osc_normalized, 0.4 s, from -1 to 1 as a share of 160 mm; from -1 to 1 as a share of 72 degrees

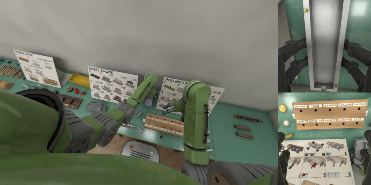R 360 -148 257, 0 0 -100, 0 100 0, 126, tips 18 -74 147, 18 74 147, -18 74 147, -18 -74 147. L 553 35 35, 0 -8 -100, -1 100 -8, 50, tips 18 34 146, 18 -32 146, -18 -32 146, -18 34 146. Base. Camera 100 17 846, 50 13 -85, 26 -97 0

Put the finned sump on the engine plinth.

[-0.001, 0.000, 0.000, 0.000, 0.000, 0.000, -1.00, 0.000, 0.000, 0.000, 0.000, 0.000, 0.000, 0.000, 0.000, 0.000, 0.000, 0.000, 0.000, -0.296, 0.089, 0.434, 0.015, -0.001, -0.006, 0.45, 0.000, 0.013, 0.006, 0.000, -0.021, 0.009, 0.000, -0.021, 0.009, 0.000, 0.016, 0.009, 0.000, 0.000, 0.000]
